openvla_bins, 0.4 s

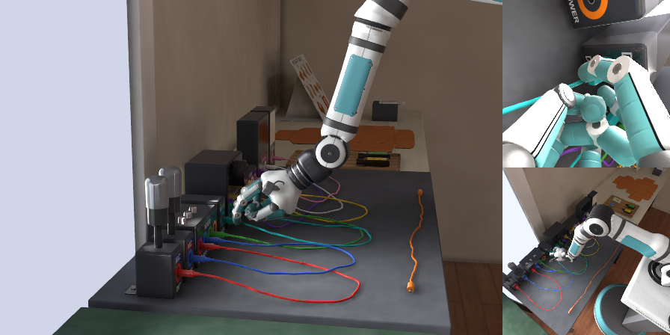R -20 115 1720, -76 59 26, -3 -44 90, 24, tips 0 18 119, 13 -17 144, 12 17 147, 16 -14 97, 23 8 75. Base. Camera 519, 0 -98 -21

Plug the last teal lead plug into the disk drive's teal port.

128 127 129 128 128 128 50 128 128 128 128 125 128 128 128 128 128 128 128 128 128 128 128 128 128
